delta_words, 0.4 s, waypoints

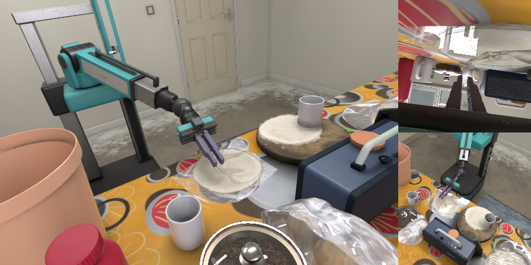R 1 430 570, 40 31 -86, 90 0 43, 13. Camera 1246, -6 50 87, 99 12 0

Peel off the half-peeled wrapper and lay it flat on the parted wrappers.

R left 19 up 15 away 35 tipaway 15 tipleft 7 open 5
